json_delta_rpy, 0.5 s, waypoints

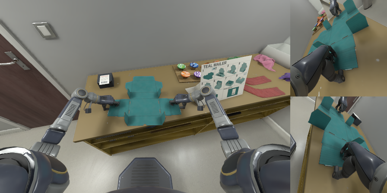R 506 -236 800, 4 11 -99, 30 95 11, 30, tips 16 15 107, 16 77 108, 6 44 74, -10 40 66, -21 39 60. L 498 236 800, 4 -10 -99, -32 94 -11, 31, tips 16 -15 107, 16 -78 107, 6 -44 74, -10 -40 66, -21 -39 59. Base. Head -1 51. Camera 109 0 1417, 63 -1 -78, -1 -100 0

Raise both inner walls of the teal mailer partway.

{"right": {"position": {"x": -0.4, "y": 7.3, "z": 10.3}, "rotation": {"roll": 0.3, "pitch": 0.1, "yaw": 0.1}, "grip": 0.18, "thumb": {"thumb_x": 0.0, "thumb_y": 2.4, "thumb_z": -0.2}, "index": {"index_x": 0.1, "index_y": 0.0, "index_z": -0.3}, "middle": {"middle_x": 0.0, "middle_y": 0.0, "middle_z": -0.7}, "ring": {"ring_x": -0.1, "ring_y": 0.1, "ring_z": -0.9}, "little": {"little_x": 0.4, "little_y": 0.0, "little_z": -0.8}}, "left": {"position": {"x": 0.3, "y": -7.2, "z": 9.4}, "rotation": {"roll": -0.4, "pitch": 0.1, "yaw": -0.1}, "grip": 0.18, "thumb": {"thumb_x": 0.4, "thumb_y": -3.8, "thumb_z": -1.3}, "index": {"index_x": 0.0, "index_y": -0.1, "index_z": 0.0}, "middle": {"middle_x": 0.0, "middle_y": 0.0, "middle_z": 0.5}, "ring": {"ring_x": -0.1, "ring_y": 0.0, "ring_z": -0.7}, "little": {"little_x": 0.2, "little_y": 0.0, "little_z": 0.1}}, "base": {"forward": -0.1, "left": 0.2, "turn_left": 0.0}}
